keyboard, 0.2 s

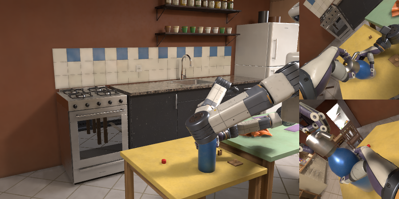R 293 501 1301, -35 21 -91, -93 0 36, 88, tips 15 -3 125, 21 103 125, 4 96 126, -13 96 122, -28 95 107. L 295 378 1300, 0 100 -1, 41 -1 -91, 42, tips 16 -19 124, 24 -75 125, 6 -76 125, -9 -40 64, -21 -39 58. Base. Camera 641, 0 20 98, 100 1 0

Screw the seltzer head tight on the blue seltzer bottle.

R> x15 L> s1 e19 x16 thumb 0 -3 0 index 0 3 -1 middle 0 3 -1 ring -1 -1 -2 little 1 0 -2
